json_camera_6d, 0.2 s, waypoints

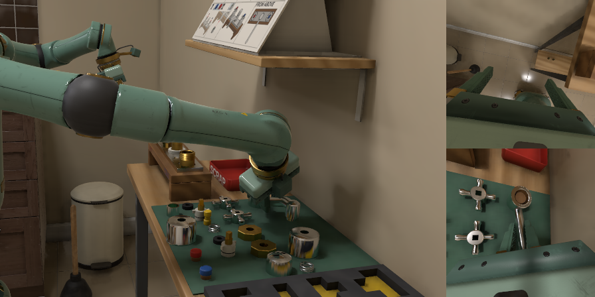R 95 107 1007, 10 62 78, 77 -54 33, 18. L -290 -131 1491, 29 90 34, 29 25 -92, 110. Base. Camera 385, 4 -97 -25
{"right": {"position": [0.095, 0.107, 1.007], "rotation": [-0.626, -0.573, 0.529, 0.774, -0.540, 0.331], "gripper": 0.018}, "left": {"position": [-0.290, -0.131, 1.491], "rotation": [0.912, -0.363, 0.192, 0.295, 0.253, -0.922], "gripper": 0.110}, "base": [0.000, 0.000, 0.000]}

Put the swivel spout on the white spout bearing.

{"right": {"position": [0.096, 0.096, 1.003], "rotation": [-0.626, -0.572, 0.530, 0.774, -0.539, 0.333], "gripper": 0.000}, "left": {"position": [-0.290, -0.131, 1.491], "rotation": [0.912, -0.363, 0.192, 0.295, 0.253, -0.921], "gripper": 0.110}, "base": [0.000, 0.000, 0.000]}
